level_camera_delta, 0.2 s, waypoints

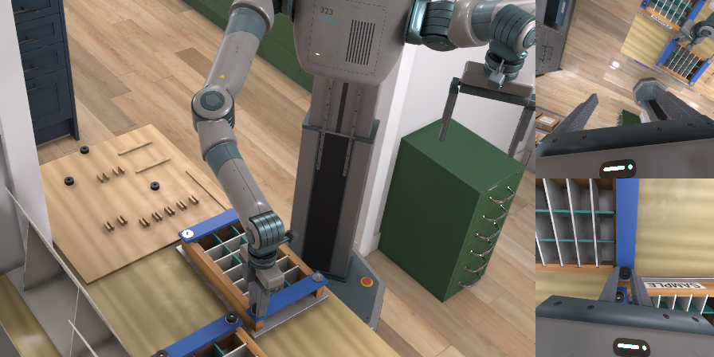R 73 1369 1133, 0 100 0, 50 0 -87, 25. L 489 867 1170, 0 100 0, -96 0 28, 128. Base. Camera 2320, 5 65 76, 100 -7 0

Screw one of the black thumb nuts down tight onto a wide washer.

R500500500500575500493 L500500500500500500500 B500500500
